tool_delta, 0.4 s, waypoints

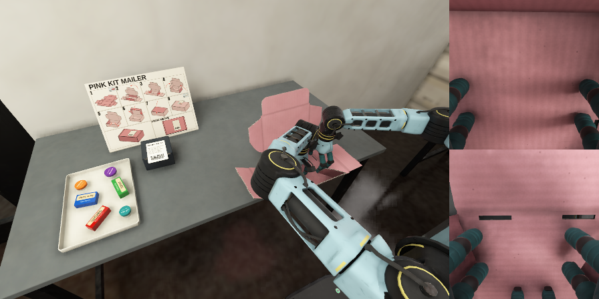R 376 675 612, 0 100 0, 39 0 -92, 75, tips 19 -46 131, 19 45 131, -19 46 131, -19 -44 131. L 267 686 554, 0 100 0, -92 0 -39, 100, tips 19 58 131, 19 -58 131, -19 -58 131, -19 59 131. Base. Camera 701, 0 70 71, 100 0 0

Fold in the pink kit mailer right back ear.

R571510497500500500501t500500500i500500500m500500500r500498500 L500501511500501500498t500499501i500501500m500501501r500498500
